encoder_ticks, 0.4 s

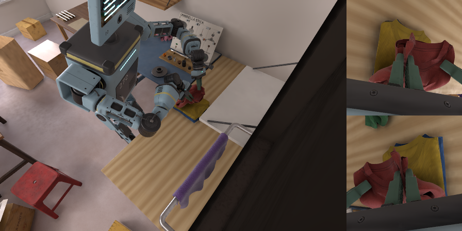R joints 83 5 -87 101 -143 83 -62, 446 102 930, 49 23 -84, -29 -87 -40, 7. L joints 74 59 -71 112 -101 56 -144, 474 208 928, 26 -47 -85, -28 -88 40, 5. Torso joints 481. Base. Camera 643 -666 1854, -23 54 -81, 94 34 -4
2990,2109,1054,3200,421,2994,1345,7,2891,2722,1235,3322,895,2682,405,5,481,0,0,2048

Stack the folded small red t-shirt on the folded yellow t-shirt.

2970,2126,1046,3143,426,2921,1305,0,2893,2669,1206,3237,903,2666,360,0,481,0,0,2048
